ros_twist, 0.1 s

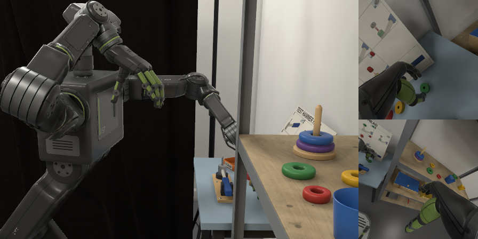R 270 -221 424, 0 0 -100, 100 -1 0, 96, tips 15 -12 123, 21 106 124, 4 106 125, -13 107 122, -28 104 102. L 589 206 40, 1 0 -100, -98 -19 -1, 43, tips 15 -18 124, 24 -76 125, 7 -76 125, -10 -40 66, -21 -39 59. Base. Camera 591 -1173 636, -21 94 -25, 98 22 1

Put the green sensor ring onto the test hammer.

right_twist: {linear: {x: 0.000, y: 0.000, z: 0.000}, angular: {x: 0.00, y: 0.00, z: 0.00}}
right_gripper: {position: 0.096}
right_thumb: {thumb_x: 0.000, thumb_y: 0.000, thumb_z: 0.000}
right_index: {index_x: 0.000, index_y: 0.000, index_z: 0.000}
right_middle: {middle_x: 0.000, middle_y: 0.000, middle_z: 0.000}
right_ring: {ring_x: 0.000, ring_y: 0.000, ring_z: 0.000}
right_little: {little_x: 0.000, little_y: 0.000, little_z: 0.000}
left_twist: {linear: {x: -0.008, y: 0.009, z: -0.017}, angular: {x: 0.00, y: 0.00, z: 0.00}}
left_gripper: {position: 0.046}
left_thumb: {thumb_x: 0.000, thumb_y: 0.000, thumb_z: 0.000}
left_index: {index_x: 0.000, index_y: 0.000, index_z: 0.000}
left_middle: {middle_x: 0.000, middle_y: 0.000, middle_z: 0.000}
left_ring: {ring_x: 0.000, ring_y: 0.000, ring_z: 0.000}
left_little: {little_x: 0.000, little_y: 0.000, little_z: 0.000}
cmd_vel: {linear: {x: 0.000, y: 0.000}, angular: {z: 0.00}}
